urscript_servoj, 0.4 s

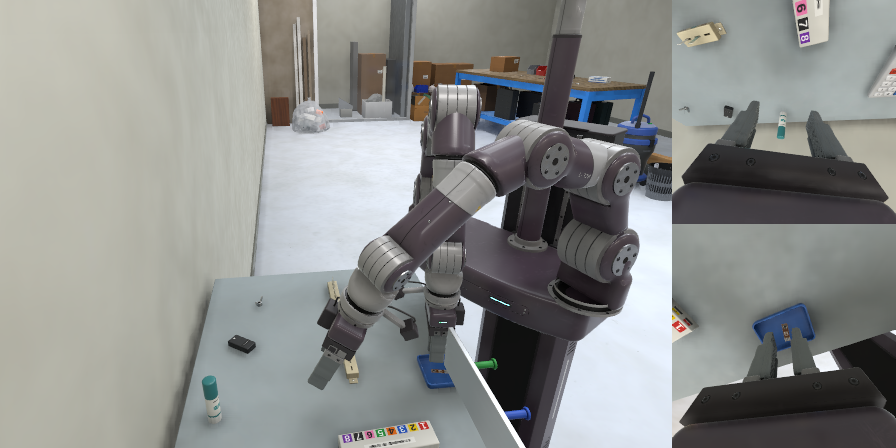R joints -44 16 34 115 1 14 -93, 272 16 858, 1 1 -100, -69 -72 -1, 23. L joints -15 18 44 65 27 36 -56, 545 -1 964, 25 -34 -91, 79 61 -1, 66. Torso joints 682. Base. Camera 872 458 1467, -56 -72 -41, -79 61 -1
servoj([-0.7668, 0.2743, 0.5926, 2.0105, 0.0120, 0.2505, -1.6254]) # right
rq_move(192) # right
servoj([-0.2623, 0.3087, 0.7650, 1.1393, 0.4631, 0.6269, -0.9833]) # left
rq_move(76) # left
set_torso([0.682])
set_base([0.000, 0.000, 0.0000])

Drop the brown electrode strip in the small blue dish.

servoj([-0.7654, 0.1482, 0.5013, 2.0554, 0.0078, 0.4278, -1.6226]) # right
servoj([-0.2619, 0.3103, 0.7643, 1.1381, 0.4623, 0.6272, -0.9826]) # left
set_base([0.000, 0.000, -0.0004])
